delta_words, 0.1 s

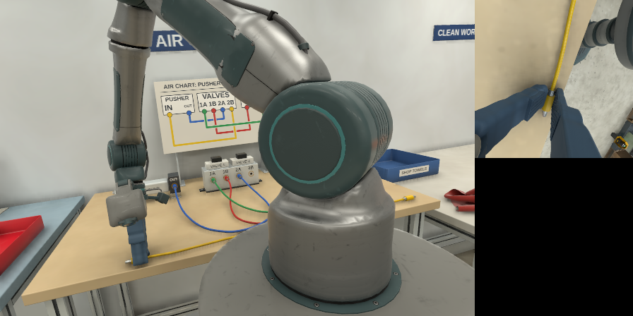R -255 358 540, 9 95 -31, 26 -32 -91, 12. Base. Camera 1230, -2 24 97, 100 8 0

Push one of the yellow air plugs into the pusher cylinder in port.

R left 1 up 8 cw 2 close 12 B500500500
